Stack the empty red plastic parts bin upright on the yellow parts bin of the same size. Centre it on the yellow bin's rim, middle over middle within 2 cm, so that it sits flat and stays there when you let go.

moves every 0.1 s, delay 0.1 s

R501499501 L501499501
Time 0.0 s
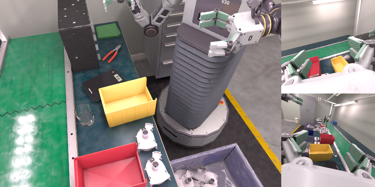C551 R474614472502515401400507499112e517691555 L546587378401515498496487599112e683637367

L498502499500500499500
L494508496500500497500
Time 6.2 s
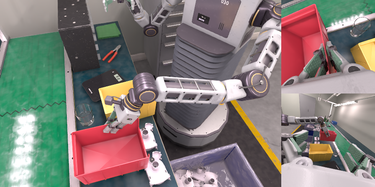C551 R473614472502515401400507499112e517692555 L469662346444582486475499597003e598638371

L508466542498501500500
L508476548
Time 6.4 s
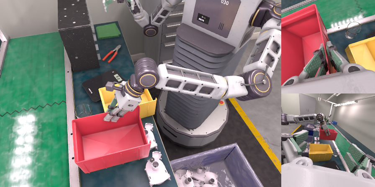C551 R473614472502515401400507499112e517691555 L470654354444581485474500597003e599636370

L508485550
L509494552498501500500
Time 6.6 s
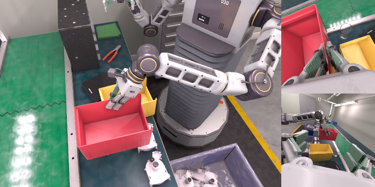C551 R473614472502515401400507499112e517691555 L472650365444582485475501597003e600636370

L509499552
L509501553
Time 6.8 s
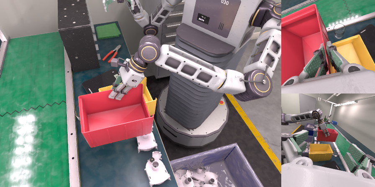C551 R473614472502515401400507499112e517691555 L474650376444581484475502597003e600637370

L509501553
L509501552498501500500
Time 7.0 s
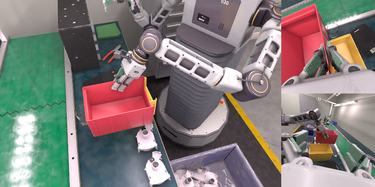C551 R473614472502515401400507499112e517691555 L475651387444581484475502597003e599639371

L509501553e489508511
L509502552
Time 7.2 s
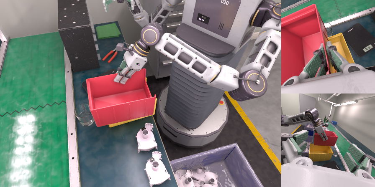C551 R473614472502515401400507499112e517691555 L477651398444581483475503597003e598640372

L508501547499500500500
L507500536
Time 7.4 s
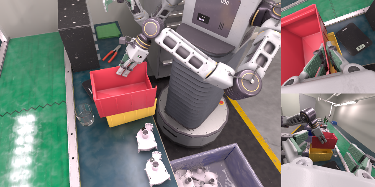C551 R473614472502515401400507499112e517691555 L479652409444581483475503597003e595642375

L506499524
L504499511
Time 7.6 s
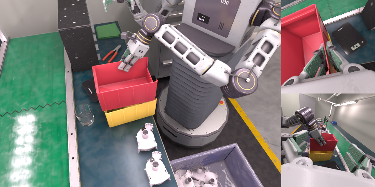C551 R473614473502515401400507499112e517691555 L480653417444581483475504597003e592642377

L502499503
hold
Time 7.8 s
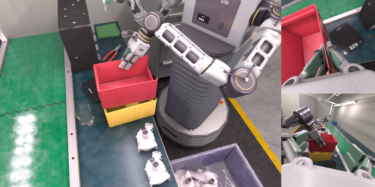C551 R473614472502515401400507499112e517691555 L480653418445581483475503597003e592643378

hold
L502502500498500501500
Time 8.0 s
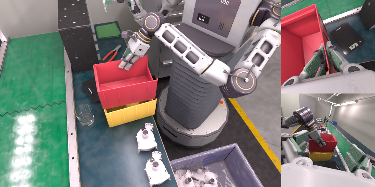C551 R473614472502515401400507499112e517691555 L480653418445581483475503597003e592643378

L503507500
L503509500498499500500
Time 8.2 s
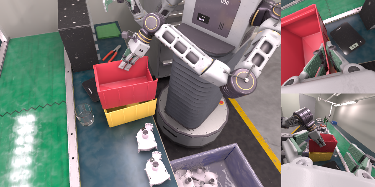C551 R473614472502515401400507499112e517691555 L480655418444581483475504597003e592643378

L503506499
hold
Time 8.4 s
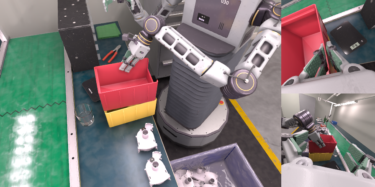C551 R473614472502515401400507499112e517691555 L480657418444581482475505597003e593644378

L502499500
hold
hold
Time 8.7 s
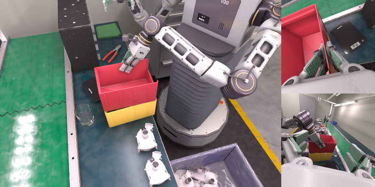C551 R473614472502515401400507499112e517691555 L481657418445581481475505597003e593644378

L502499500500500500516
hold
hold
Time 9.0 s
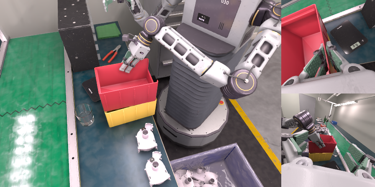C551 R473614472502515401400507499112e517691555 L481657418445581481475505597003e593644378

hold
hold
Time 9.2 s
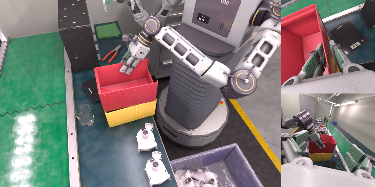C551 R473614472502515401400507499112e517691555 L481658418445581481475505597022e593644378

L501499500
L504495501500500501540
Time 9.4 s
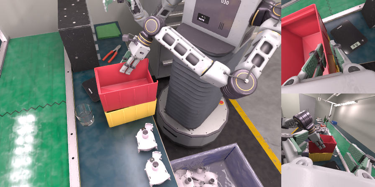C551 R473614472502515401400507499112e517691555 L481658418445581481475505597022e593644378

L509487503500500500540
L516476505500500500540
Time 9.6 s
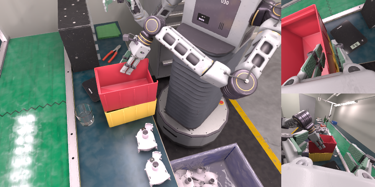C551 R473614472502515401400507499112e517691555 L482657419444581481475505597039e593644378

L523466508501500500540
L528460509501500500540
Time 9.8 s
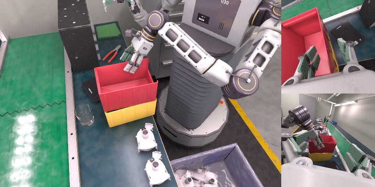C551 R473614472502515401400507499112e517691555 L485651420444581481475505597074e593643377

L529458509500500500530
L525462508e500477492
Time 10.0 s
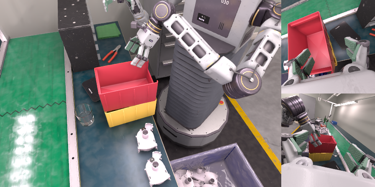C551 R473614472502515401400507499112e517691555 L491642422444581482475504597108e594640375

L519473506e501477492
L512483503
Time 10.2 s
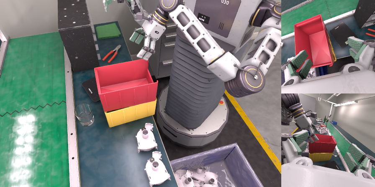C551 R473614472502515401400507499112e517691555 L496635423444581481475505597112e594636374

hold
hold
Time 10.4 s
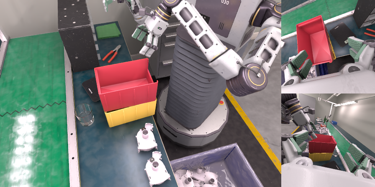C551 R473614472502515401400507499112e517691555 L498632424444581481475505597112e594632372

hold
hold
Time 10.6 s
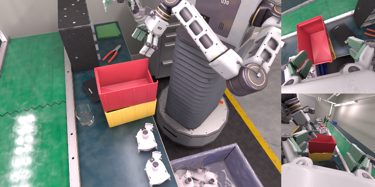C551 R473614472502515401400507499112e517691555 L498632424444581481475505597112e594632372

hold
hold
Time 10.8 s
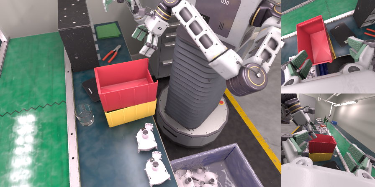C551 R473614472502515401400507499112e517691555 L498632424445581481475505597112e594632373

hold
hold
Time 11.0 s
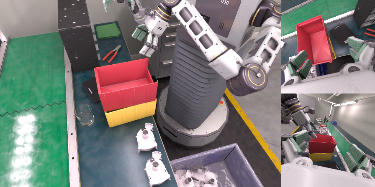C551 R473614472502515401400507499112e517691555 L498632424445581481475505597112e594632373

hold
hold
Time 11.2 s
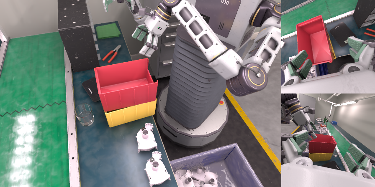C551 R473614472502515401400507499112e517691555 L498632424445581481475505597112e594632373

done
